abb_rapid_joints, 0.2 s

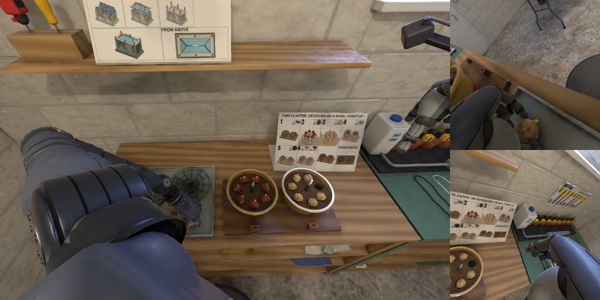R joints 98 20 -70 97 -116 102 -111, 553 -27 539, 0 0 -100, 100 0 0, 96, tips 15 -12 123, 21 106 124, 4 106 125, -13 107 122, -28 104 102. L joints -27 76 -33 103 -59 23 77, 224 351 29, 1 0 -100, -31 95 0, 24, tips 15 -20 124, 15 -73 126, 6 -45 64, -10 -42 57, -22 -41 52. Torso joints 924. Base. Head 43 47. Camera 108 55 775, 49 46 -74, 68 -73 0
T_ROB_R: MoveAbsJ [98.0,20.3,-69.6,97.3,-116.2,101.8,-110.6], vmax, fine, tool0;
T_ROB_R: g_MoveTo 96.0;
T_ROB_R: Set_thumb [15.0,-12.0,123.1];
T_ROB_R: Set_index [21.1,105.6,124.2];
T_ROB_R: Set_middle [4.0,106.2,125.3];
T_ROB_R: Set_ring [-12.5,106.7,121.6];
T_ROB_R: Set_little [-28.2,104.4,102.2];
T_ROB_L: MoveAbsJ [-27.0,75.5,-33.0,102.5,-59.0,23.0,77.5], vmax, fine, tool0;
T_ROB_L: g_MoveTo 23.5;
T_ROB_L: Set_thumb [15.0,-20.3,124.3];
T_ROB_L: Set_index [15.4,-72.6,125.5];
T_ROB_L: Set_middle [6.3,-45.1,64.3];
T_ROB_L: Set_ring [-9.9,-42.2,57.3];
T_ROB_L: Set_little [-22.1,-41.5,51.9];
Set_torso [924.3];
Set_base [0.0,0.0,0.0];
Set_head [43.1,47.3];

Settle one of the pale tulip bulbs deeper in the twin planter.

T_ROB_L: g_MoveTo 24.0;
T_ROB_L: Set_thumb [15.2,-20.4,124.4];
T_ROB_L: Set_index [15.4,-72.5,125.5];
T_ROB_L: Set_middle [6.3,-43.1,72.3];
T_ROB_L: Set_ring [-9.9,-40.2,64.3];
T_ROB_L: Set_little [-22.1,-40.5,56.0];
Set_base [0.0,0.1,0.0];
